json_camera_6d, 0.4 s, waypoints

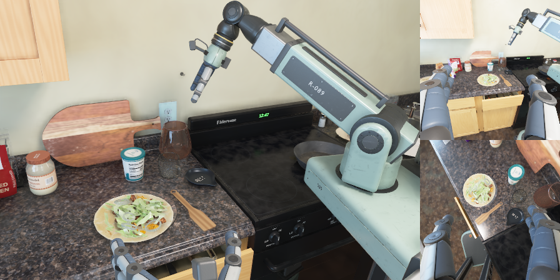R -41 -140 1012, -46 84 29, 0 -33 94, 126, tips 0 -75 146, 12 74 147, -12 74 147. L -41 137 435, -29 -38 88, 95 -4 30, 126, tips 0 75 145, 12 -74 147, -12 -74 147. Camera 707, 5 -89 -45
{"right": {"position": [-0.041, -0.140, 1.012], "rotation": [-0.886, -0.437, -0.154, -0.002, -0.328, 0.945], "gripper": 0.126, "thumb": [0.000, -0.075, 0.146], "index": [0.012, 0.074, 0.147], "middle": [-0.012, 0.074, 0.147]}, "left": {"position": [-0.041, 0.137, 0.435], "rotation": [0.074, -0.926, -0.371, 0.953, -0.044, 0.300], "gripper": 0.126, "thumb": [0.000, 0.075, 0.145], "index": [0.012, -0.074, 0.147], "middle": [-0.012, -0.074, 0.147]}}

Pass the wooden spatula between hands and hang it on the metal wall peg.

{"right": {"position": [-0.044, -0.138, 1.014], "rotation": [-0.886, -0.440, -0.146, 0.007, -0.327, 0.945], "gripper": 0.108, "thumb": [0.000, -0.063, 0.146], "index": [0.012, 0.062, 0.147], "middle": [-0.012, 0.062, 0.147]}, "left": {"position": [-0.047, 0.136, 0.441], "rotation": [0.063, -0.932, -0.357, 0.951, -0.052, 0.304], "gripper": 0.108, "thumb": [0.000, 0.063, 0.145], "index": [0.012, -0.062, 0.147], "middle": [-0.012, -0.062, 0.147]}}
